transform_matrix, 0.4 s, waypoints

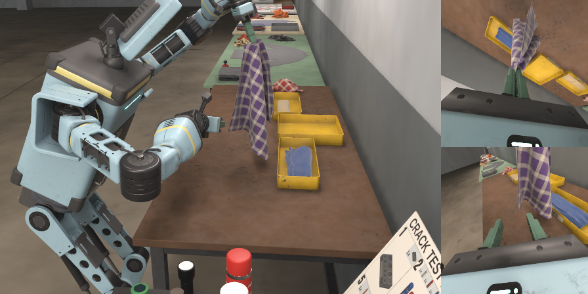R 423 36 212, 22 93 -31, 97 -23 -1, 50. L 540 198 464, 35 0 -94, -34 93 -13, 2. Base. Camera 633 -1402 701, -12 92 -37, 99 12 -1
right matrix: 0.078 0.972 0.221 0.423 0.298 -0.234 0.925 0.036 0.951 -0.006 -0.308 0.212; gripper: 0.050
left matrix: -0.873 -0.341 0.348 0.540 -0.364 0.931 0.000 0.198 -0.324 -0.127 -0.937 0.464; gripper: 0.002
base: 0.000 0.000 0.000

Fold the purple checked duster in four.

right matrix: 0.087 0.961 0.262 0.424 0.289 -0.276 0.916 0.044 0.953 -0.004 -0.302 0.208; gripper: 0.047
left matrix: -0.873 -0.340 0.348 0.540 -0.363 0.932 0.000 0.198 -0.325 -0.126 -0.937 0.464; gripper: 0.000
